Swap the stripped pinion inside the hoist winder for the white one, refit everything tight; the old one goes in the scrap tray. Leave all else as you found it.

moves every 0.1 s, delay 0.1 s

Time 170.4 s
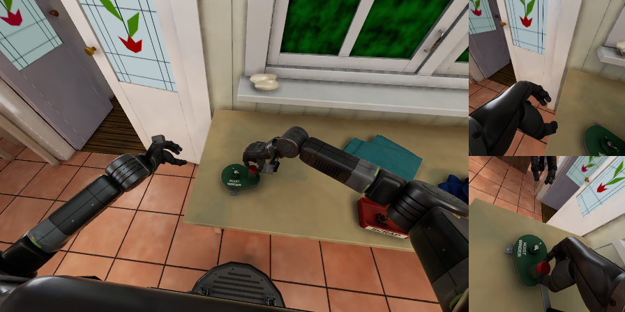C551 R516647352500600501420500560013t515527624i516564625m507545562r490543556l478542551e595592288 L452629352555577533551500414043t515482624i524424625m506425625r490460566l478461560e385606257 E507551

R500499500500507500500
hold
R500499499500500500500
hold
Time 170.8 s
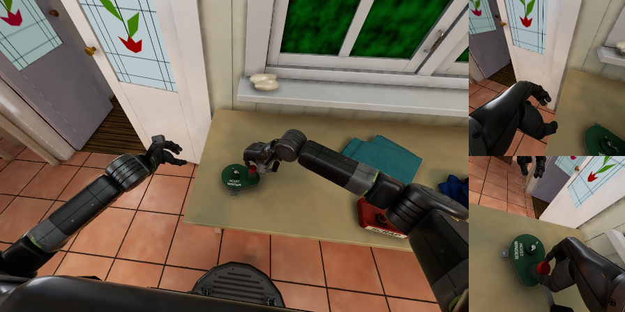C551 R516647352500600500427500568013t515526624i516564625m507545562r490543556l478542551e595594287 L452629352555577533551500414043t515482624i524424625m506425625r490460566l478461560e385606257 E507551

hold
Rt502515496i501486496
R500499500t500499500i500499500
Ri500501500
R499500501t500499500i501501500
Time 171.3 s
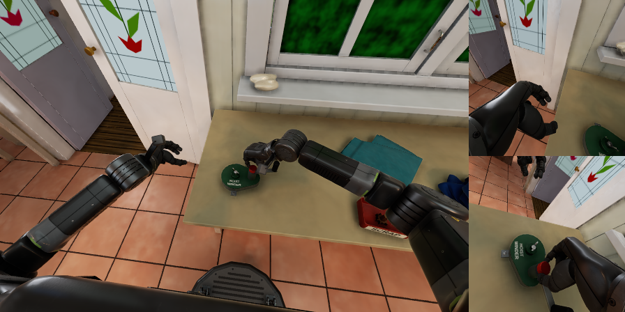C551 R516647352500600500426500568014t515525624i515565626m507545562r490543556l478542551e595594287 L452629352555577533551500414043t515482624i524424625m506425625r490460566l478461560e385606257 E507551

Rt500499500i500502500
R499499501t500499500i500503500
R499499502t501494500i500509500m500499504r500500503l501498502
R498500502i500508500m500498507r500499504l501498503
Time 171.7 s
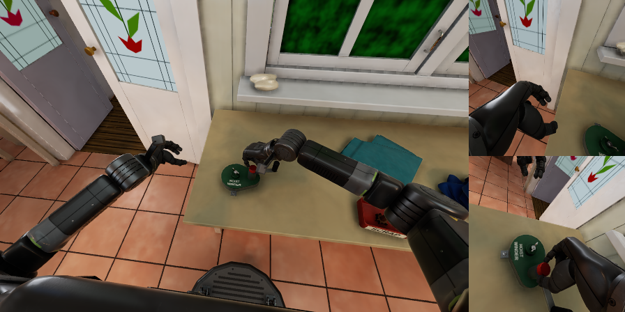C551 R515647352500600500426500568019t515522625i516567626m507545562r490543556l478542551e594594287 L452629352555577533551500414043t515482624i524424625m506425625r490460566l478461560e385606257 E507551

R497501503t500495499m500499508r500497505l501498506
R495502502t499499500i499502500m500499507r500498505l500499505
R492501499m500500505r500500504l500499503
R488500496t500503500r500501503l500500502
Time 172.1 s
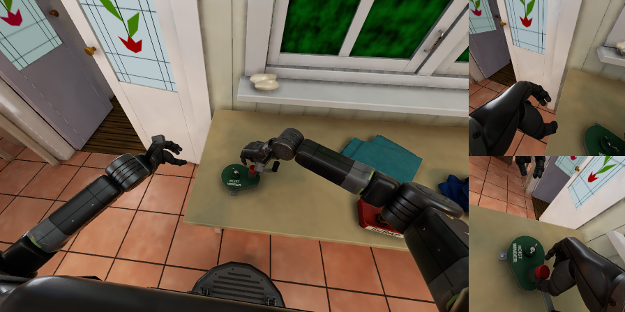C551 R514647353500600500427500568029t515514624i516575626m507543571r490540562l479539556e593594288 L452629352555577533551500414043t515482624i524424625m506425625r490460566l478461560e385606257 E507551

R485500498t501506500m500500502r500500502l501500502
R484500504t502508500r500500502
R488500511t501509499
R495499517t499510499r500500501
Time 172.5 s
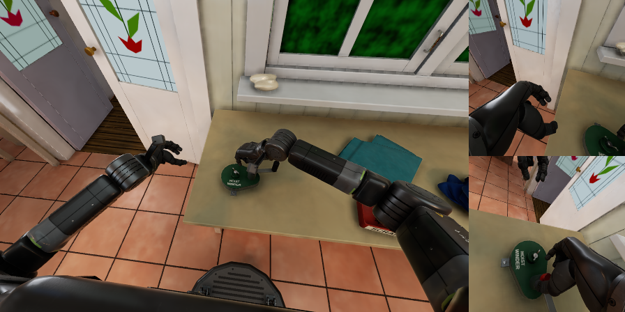C551 R509647353500600500426500568032t517512625i515575626m507543574r490541565l479539559e589595290 L452629352555577533551500414043t515482624i524424625m506425625r490460566l478461560e385606257 E507551

R504499518t497508499
R513499517t494505499
R520500509t493500500
R522501501t493495501
